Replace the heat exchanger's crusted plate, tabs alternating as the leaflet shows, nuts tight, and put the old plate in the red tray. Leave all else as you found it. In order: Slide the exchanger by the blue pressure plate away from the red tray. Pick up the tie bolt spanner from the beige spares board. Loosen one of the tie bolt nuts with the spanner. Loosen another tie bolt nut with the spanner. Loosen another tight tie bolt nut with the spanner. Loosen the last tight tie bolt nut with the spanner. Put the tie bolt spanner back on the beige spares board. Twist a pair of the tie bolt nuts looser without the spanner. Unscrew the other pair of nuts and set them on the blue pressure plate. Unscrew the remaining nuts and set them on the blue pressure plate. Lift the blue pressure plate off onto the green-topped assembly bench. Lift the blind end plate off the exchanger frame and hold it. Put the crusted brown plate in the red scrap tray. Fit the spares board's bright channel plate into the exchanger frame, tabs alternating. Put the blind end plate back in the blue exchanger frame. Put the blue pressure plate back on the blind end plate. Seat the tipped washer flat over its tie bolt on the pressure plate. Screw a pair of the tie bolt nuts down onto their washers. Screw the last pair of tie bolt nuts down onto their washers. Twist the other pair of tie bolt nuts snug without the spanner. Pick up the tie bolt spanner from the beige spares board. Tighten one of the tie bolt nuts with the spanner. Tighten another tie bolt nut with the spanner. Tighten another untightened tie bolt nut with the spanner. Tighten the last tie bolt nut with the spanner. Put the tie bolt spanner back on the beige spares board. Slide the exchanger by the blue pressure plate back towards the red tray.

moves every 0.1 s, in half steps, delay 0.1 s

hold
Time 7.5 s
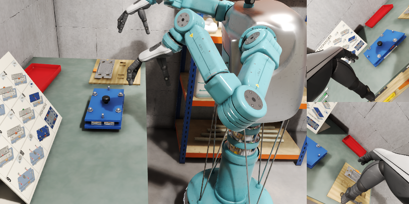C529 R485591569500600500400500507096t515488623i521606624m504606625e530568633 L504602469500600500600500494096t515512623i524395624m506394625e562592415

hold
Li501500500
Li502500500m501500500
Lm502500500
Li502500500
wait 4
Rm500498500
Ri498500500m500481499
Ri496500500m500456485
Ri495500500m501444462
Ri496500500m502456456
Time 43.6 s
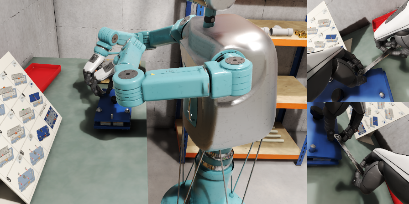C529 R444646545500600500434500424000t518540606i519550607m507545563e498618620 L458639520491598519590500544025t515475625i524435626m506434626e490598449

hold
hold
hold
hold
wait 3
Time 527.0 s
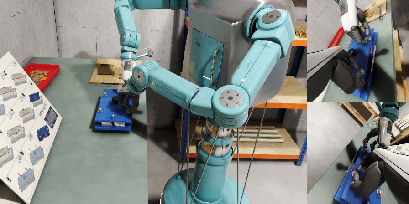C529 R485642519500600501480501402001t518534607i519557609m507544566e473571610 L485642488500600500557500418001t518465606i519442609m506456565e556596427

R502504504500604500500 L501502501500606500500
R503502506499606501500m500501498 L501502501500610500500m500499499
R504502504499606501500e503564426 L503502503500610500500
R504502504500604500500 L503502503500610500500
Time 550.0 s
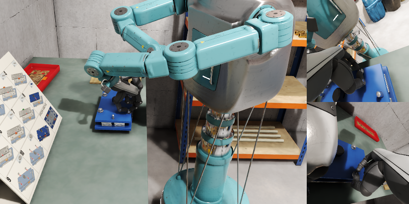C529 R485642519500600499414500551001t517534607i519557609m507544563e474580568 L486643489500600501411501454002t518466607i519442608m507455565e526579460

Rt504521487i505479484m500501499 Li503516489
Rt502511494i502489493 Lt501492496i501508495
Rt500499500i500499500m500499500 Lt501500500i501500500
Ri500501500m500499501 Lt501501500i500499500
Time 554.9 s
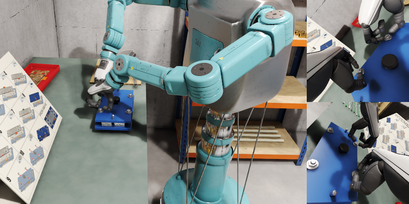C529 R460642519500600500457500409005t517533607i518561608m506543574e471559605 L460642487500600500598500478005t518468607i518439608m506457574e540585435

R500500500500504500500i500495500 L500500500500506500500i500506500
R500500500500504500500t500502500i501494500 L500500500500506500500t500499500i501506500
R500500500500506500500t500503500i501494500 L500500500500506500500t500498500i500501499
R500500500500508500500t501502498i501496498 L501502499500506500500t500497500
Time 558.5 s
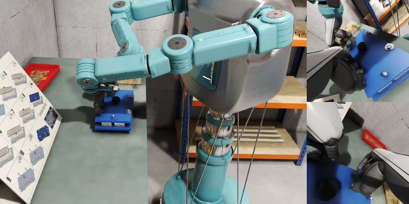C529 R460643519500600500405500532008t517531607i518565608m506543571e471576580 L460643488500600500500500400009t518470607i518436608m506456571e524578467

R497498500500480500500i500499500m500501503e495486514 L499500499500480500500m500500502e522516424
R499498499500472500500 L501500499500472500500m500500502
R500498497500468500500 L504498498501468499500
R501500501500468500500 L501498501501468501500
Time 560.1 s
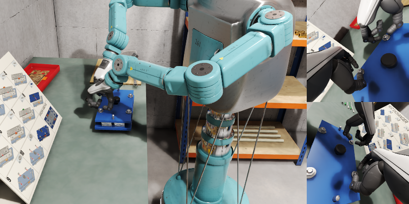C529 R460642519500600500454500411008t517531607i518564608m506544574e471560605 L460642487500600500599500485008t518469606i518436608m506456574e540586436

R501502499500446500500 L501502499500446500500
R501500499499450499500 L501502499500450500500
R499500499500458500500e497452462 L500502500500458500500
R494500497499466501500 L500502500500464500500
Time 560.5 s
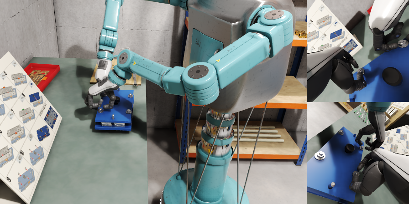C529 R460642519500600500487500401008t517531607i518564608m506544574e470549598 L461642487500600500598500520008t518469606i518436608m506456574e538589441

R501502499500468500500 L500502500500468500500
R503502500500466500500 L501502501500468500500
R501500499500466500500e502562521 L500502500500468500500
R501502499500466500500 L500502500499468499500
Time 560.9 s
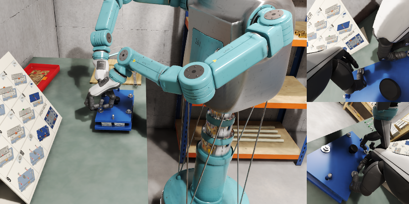C529 R460642518500600500510500401008t517531607i518564608m506544574e470559602 L461642487500600501591500542008t518469606i518436608m506456574e536591446

R501502501500468500500e503550508 L500502500499468499500
R500500500500478500500 L501500501500478500500
hold
hold
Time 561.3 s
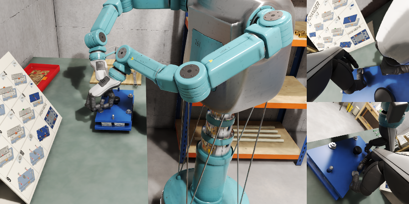C529 R460642518500600500526500403008t517531607i518564608m506544574e471566603 L461642487500600501583500556008t518469606i518436608m506456574e535592450

hold
hold
R500500500500496500500t500504500i500495500 L499500499500510500500t500496500i501505499e501492490
R503500500499492499500 L499500499500520500500i501506499
Ri500495500 L500500497500518500500t500496500
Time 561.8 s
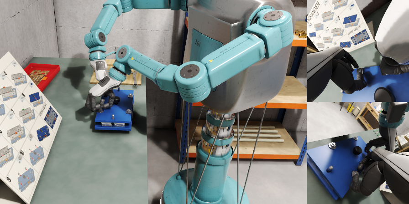C529 R460642518500600500527500404005t517532607i518562608m506544574e471566603 L461642487500600500585500552005t518468606i518438608m506456574e535591448

R501502501500500500500t500500499i501495500 L500500500500510500500i501505500
R500500500500504500500t501498499i501495500 L500500500500506500500i499500500
R500500500500506500500t500498499i501495499 L500500500500506500500t500500499i500503499
R500500500500506500500t500503498i500496497 L500500500500506500500t501491494i502511493m500500498
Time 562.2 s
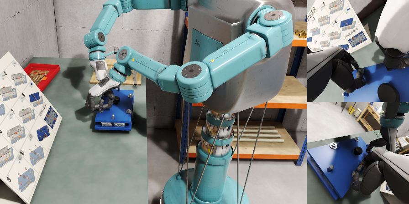C529 R460642518501600499527499404003t518532606i519556609m506544574e471566603 L461642487500600500589500545001t518465606i518441608m506456574e536591446

R499502501500506500500t501513494i502489492m500500497 L500500500500506500500t502484489i504518488m500500497
R499500501500508500500t502520489i504483487 L500500500500506500500t502481487i504519486m500500497
R500500500501512501500t503522487i505480485m500500497 L500500503500512500500t503480487i505521486m500500497
R500502500501526501500i504479484m500500497 L499500501500536500500t502479487m500500497
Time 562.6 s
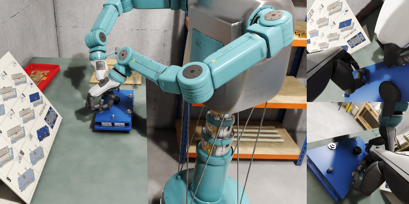C529 R460642518501600500522500402002t518533606i519557608m506544572e471565603 L461642487500600500591500541001t518465606i519442608m507456571e536590445

R499502501500542500500t503522486m500500497 L499500501500562500500m500500497
R497502503500552500500m500500497 L499502501500576500500i505521485m500500497e518478454
R500502503500550500500i505478484m500500497e500472503 L500502503500576500500
R500502503499548499500e505512518 L500502503500572500500m500500497
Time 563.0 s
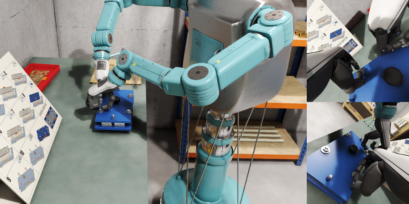C529 R460642518500600500493500400001t517534607i519557609m506544568e470558604 L460642487500600500600500499001t518465606i518442609m507456567e540587437

R500502503499548499500m500500497 L500502503500570500500
R500502503500552500500 L500504503500574500500e495472490
R500502503500554500500m500500497 L501502501500576500500m500499498
R500502503500556500500 L501502501499578499500
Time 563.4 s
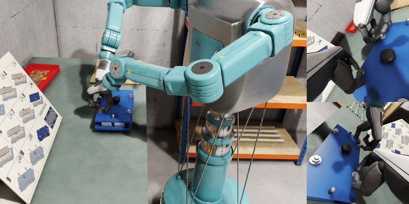C529 R460642518500600500460500408001t516534607i518557609m506544565e472565607 L460642487500600500586500450001t518465606i518442609m507456565e539582435

R502502504500558500500 L501502501499580499500
R502502504500558500500m500501499 L501502501500582500500
R502502504500550500500 L501502501500572500500
R502502504501534499500 L503502503500550500500
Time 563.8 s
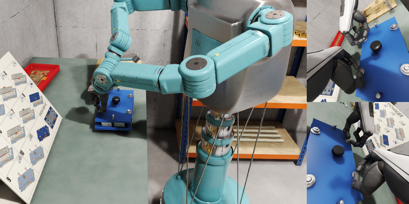C529 R460642518500600499428499430001t516534607i518557609m506544563e472571605 L460642488500600500547500412001t518465607i518442609m507455564e534583444

R502502504501522499500 L501502501499532501500
R502502504501518499500 L503502500499526501500
R502502504500518500500 L503502500499526501500
R503502503500518500500 L503502500499526499500
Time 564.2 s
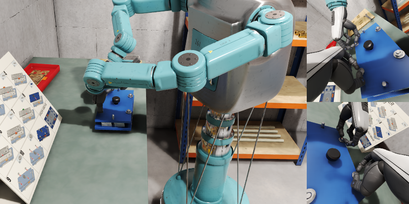C529 R460642519500600499418500443002t516534607i518557609m506545563e472573603 L460642488500600501524501403001t518465607i518442609m507455564e530583451

R503502503501518499500 L503502500499524499500
R504502504501518499500 L501502501497524500500
R504502504501518499500 L500502500499524501500
R504502504501514499500 L503502500500520500500e474472586
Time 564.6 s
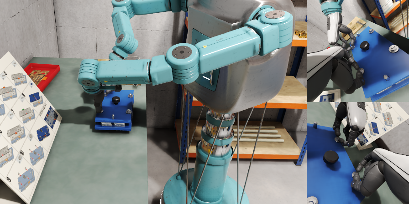C529 R460642519500600499412499453002t516534607i518557609m506545563e472574601 L460642488500600500506500400001t517465607i518442609m507455564e526579462

R504502504501508499500
L503502500497504500500
hold
hold
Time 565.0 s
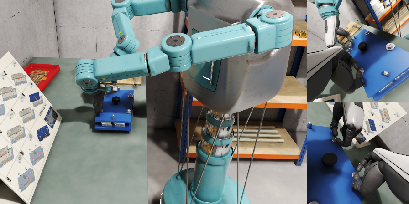C529 R460642519500600499410500457002t517534607i518557609m506545563e471575600 L460642488500600501500501400001t517465607i518442609m507455564e524577469

hold
Rt502512494i502488493 Lt502489494i503512493
Rt499500500i500499500 Lt501500500i500501500
Rt500499500i500501500 Lt500501500i499499500
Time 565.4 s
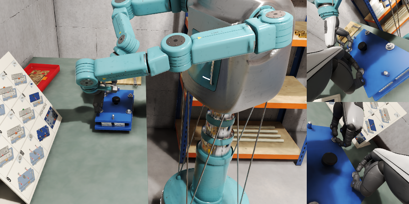C529 R460642519500600499410500457002t517534607i518557609m506545563e471575600 L460642488500600501499501400001t517465607i522443609m507455564e524577469

Rt500498500i500502500 Lt500502500i495497500
Rt500497500i500502500 Lt500503500i498496500
Rt500496500i500502499 Lt500504500i499496500
Rt500496500i499506499m500499504 Li499495500m500501504
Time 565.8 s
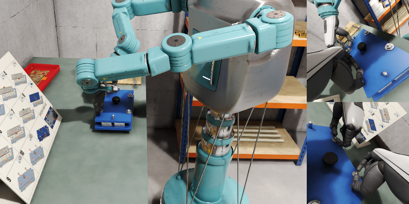C529 R460642519500600499409500458005t516532607i518560610m506545563e472575600 L460643488500600500499500400005t517468607i518440609m507455564e524577469

Rt501499499i499506498m500498507 Lm500501507
Rt501500500i500504499m500498508 Lt501500500i500499499m500502507
Ri500500499m500500506 Lm500500506
R499500499500498500500m500501505 L497500497500494500500m500500504e506506476
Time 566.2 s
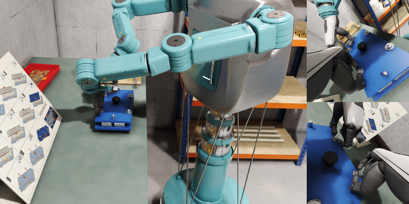C529 R460643519500600500409500458009t517530607i518565608m506543570e472575600 L460643488500600500499500400008t517470607i518436608m507457570e524577469

R499500499500494500500i500498500 L499500499500486500500e519516430
R500500500500490500500 L501498499500480500500
R500498500500488500500 L503500500500476500500m500500501
R500498500500488500500 L501498501500476500500
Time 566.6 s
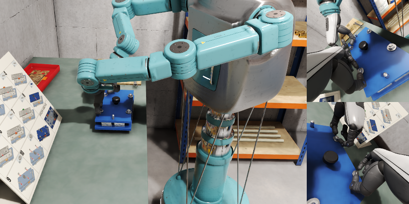C529 R460642519500600500412500453008t517530607i518564608m506544574e472574602 L460642488500600499510499400008t518469607i518437608m507457573e528580455

R499498501500488500500 L500500500501476501500
R500500500500488500500 L499498499501476501500
R500500500500488500500 L501498499501478499500
R499498499500488500500 L500498500501478499500
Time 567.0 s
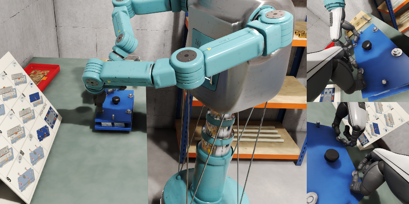C529 R460642519500600500416500446008t517530607i518563608m506544574e472574603 L460642488500600500527500404007t518469607i518437608m507457574e531582448

R497498500500488500500 L500500500500476500500
R500498500500484500500e500488508 L500500500500470500500
R500498500500474500500 L500500497500450500500
R500498500500466500500 L500498497500432500500
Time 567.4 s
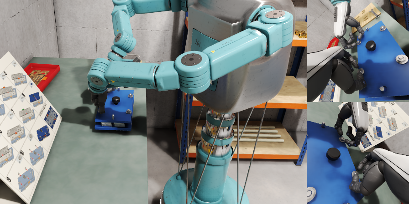C529 R460642519500600500423500437008t517530607i518563608m506544574e472571605 L460642488500600500546500411007t518469607i518437608m507457574e535581441

R500498500500460500500 L501498499501424501500
R500498500500460500500 L503498500501424501500e520500470
R499500499497460500500 L504500501501422499500e519532488
R500502497499458499500e497474503 L501500499501418499500
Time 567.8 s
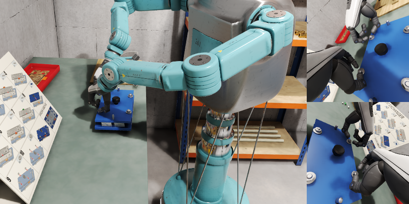C529 R460641519500600500443500418008t517530607i518563608m506544574e472568608 L460642487500600500584500446007t518469607i518437608m507457574e540582434

R501502499500454500500 L499500499500408500500e502536518
R501502499500450500500 L499500499499400501500
R500504500500448500500 L500504500499396501500
R497502500500448500500 L500502500499396501500
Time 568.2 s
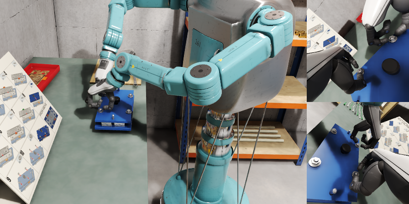C529 R460642519500600500473500404008t517530607i518563608m506544574e471562607 L461642487501600500600499509007t518469607i518437608m507457574e538589441

R499502499500456500500 L501504499499412501500e472516565
R500502497500474500500 L501502499500448500500
hold
hold
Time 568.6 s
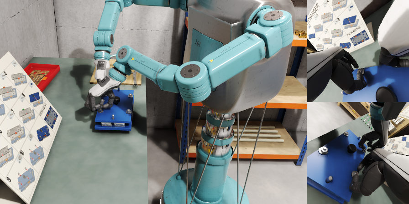C529 R460643518500600500498500400008t517530607i518563608m506544574e471560604 L461642487500600501583500556007t518469607i518437608m507457574e535591449

hold
R501500501500494500500t500501499i500498500 L500502500499518499500t500499500i500502500
R500500500500488500500t500505499i500495500 L500502500500534500500t500495500i500505500
L499500499500528500500
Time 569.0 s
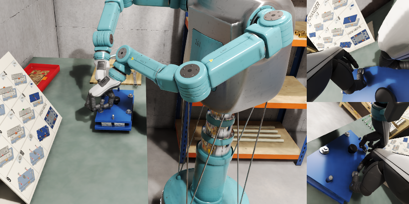C529 R460643518500600500501500400007t517531606i518563608m506544574e471561604 L461643487500600500587500549007t518469607i518438608m507457574e536591447

R500500500500500500500t500504500i500495500 L499500499500514500500i501505500
R501500501500504500500t500498500i500495500 L499500501500508500500i501505500
R500500500500506500500i501495500 L500500500500506500500t500503500i500501500
R500500500500506500500t501501499i501496498 L500500500500506500500t501495496i501507496m500500499
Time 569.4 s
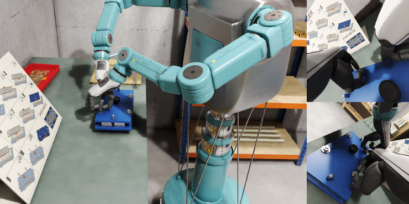C529 R460642518500600500502500400002t517533606i518557608m506544574e471561604 L461642487500600500592500539001t518466607i519442609m507457574e536591445

R500500500500506500500t501511495i502490493m500500498 L500502500500506500500t502486491i503514490m500500497
R500500503500508500500t503519489i504484487m500500497 L501500501500506500500t503480487i505519486
R499500501500510500500t503521487i505481485 L501500501500510500500m500500497
R500502503500524500500t503522487i505479485m500500497e503506508 L500500500500532500500t503479486i505521485m500500497
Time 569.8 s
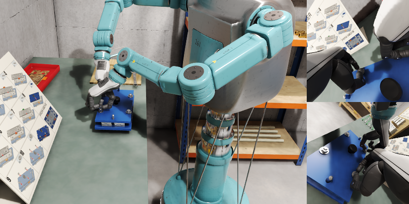C529 R460642518500600500496500400002t517533606i518557608m507544572e471560604 L461643487500600500594500535001t518466606i518442608m507457571e537591444

R501502501500540500500t503522486i505479484m500500497e508528524 L499500501500554500500m500500497
R500502503500550500500m500500497 L499500501500566500500t502479486m500500497
R500504503501562499500i505478484m500500497 L500502503500578500500m500500497e513476463
R500504503501572499500 L500502503500592500500
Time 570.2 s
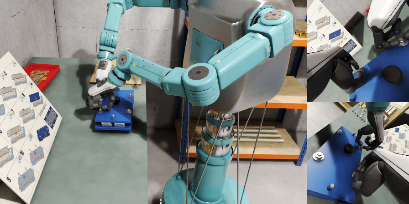C529 R460642518500600500469500405001t516534607i519557609m507544568e472566608 L460643487500600500600500497001t519465606i518442608m507456568e540587437

R500502503499574499500m500500497 L500502503500594500500m500500497e495464482
R502502504499570501500 L500502503500586500500
R502502504500564500500t505522485m500500497 L500502503500580500500
R502502504500564500500 L501502501500582500500t501479486m500499498
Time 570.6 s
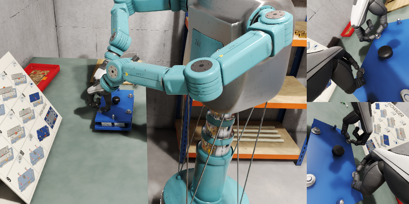C529 R460642518500600500427500431001t516534607i519557609m507544565e472574605 L460643487500600500579500439001t519465606i518442608m507456565e538582436

R502502504500566500500 L501502501500586500500
R504502504501558499500m500501499 L503502503499576501500
R504502504501540499500 L503502503499554501500
R504502504501528499500 L503502503500536500500
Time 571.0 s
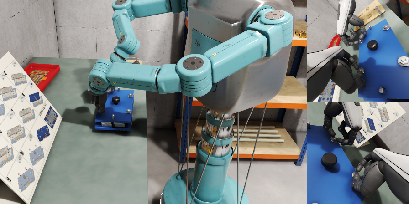C529 R460642519500600499406500467001t516534607i519557609m507544563e472578598 L459643488500600500536500407001t519465607i518442608m507455563e532583447

R504502504501522499500 L503502500500528500500
R504502504501522499500 L503502500499528501500
R506502503501522499500 L503502500497528500500
R506502503501522499500e499502480 L503502500497528500500
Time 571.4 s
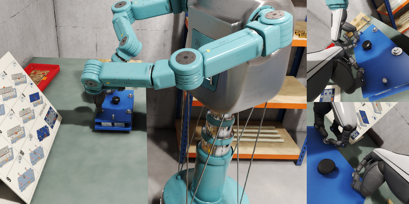C529 R460642519500600499402500482002t516534607i519557609m507545563e472580594 L459643488500600501516501401001t519465607i518442608m507455563e528582455

R506502503501520499500 L503502500497528500500
R506502503501514499500 L504502501500520500500
L504502501500510500500
R506502503501502499500
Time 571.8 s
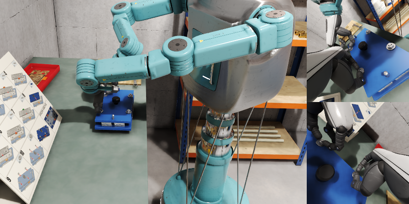C529 R460642519500600499400500494002t516534607i519557609m507545563e472581592 L460643488500600501501501400001t518465607i518442608m507455563e524577468

hold
hold
Rt503515491i503485490 Lt501486492i503515491
Rt501504498i501496498 Lt501496498i501504498
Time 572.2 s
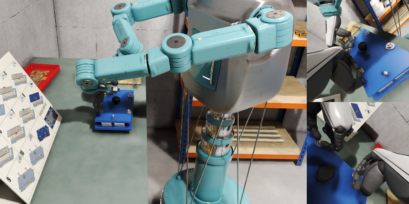C529 R460642519500600499400500495002t517534607i519557609m507545563e472581592 L460643488499600501500501400001t518465607i518442608m507455563e524577469

Rt500499500i500501500 Lt500501500i500499500
Rt500498500i500502500 Lt500502500i499498500
Rt500497500i500502500 L501502499t501502500i499497500
Rt500496500i500502500 L499500499t501503500i500497500
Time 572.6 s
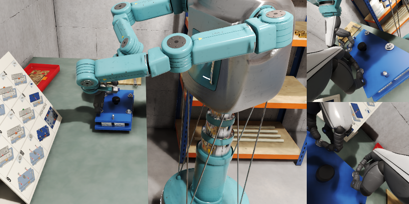C529 R460642519500600500400500495004t517533607i519559609m507545563e472581592 L460643488500600501499501400003t517467607i518441608m507455563e524577469

Rt500496500i499506499m500499503 Lt500503500i499495500m500501503
R501502501500500500500t501498500m500499506 Li500497500m500500506
Ri499504499 Lm500500506
R500500500t501501500i500500499m500500506 Lm499500506
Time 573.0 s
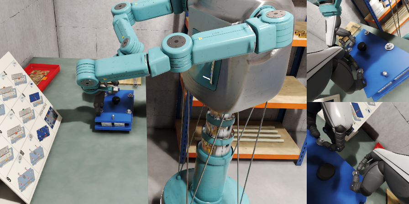C529 R460643519500600500400500495009t517530607i518565608m507544567e472581592 L460643488500600501500501400008t518469607i518437608m507456567e524577469

R499500499500498500500m500500506 L499500499499496499500m499500505e504506479
R499500499500494500500 L497500497499488499500m500501505e518516437
R500498500500488500500i500499500 L500500497500478500500m500500502
R500498500500486500500 L501500499501474501500i500500499m500500502
